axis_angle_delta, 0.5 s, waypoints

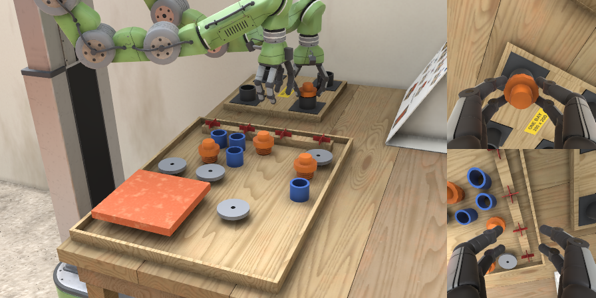R 565 31 954, 1 0 -100, 22 98 0, 61, tips 19 -38 147, 18 38 147, -18 38 147, -18 -38 147. L 590 265 878, 0 0 -100, -92 -40 0, 46, tips 18 31 146, 18 -32 147, -18 -30 147, -18 30 147. Base. Camera 1041 -1303 1515, -39 80 -46, 91 41 -5

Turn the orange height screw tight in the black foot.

right position: 0.1 0.0 0.0; rotation: 0.02 0.26 0.96 0.7; gripper: 6.1; index: 0.0 0.1 0.0; middle: 0.0 0.0 0.0; ring: 0.0 0.0 0.0
left position: 0.0 0.0 -0.2; rotation: 0.00 0.00 -1.00 54.8; gripper: 2.8; thumb: 0.0 -1.1 -0.2; index: 0.0 1.8 -0.4; middle: 0.0 1.6 -0.4; ring: 0.0 -1.6 -0.4
base: 0.1 0.0 0.0
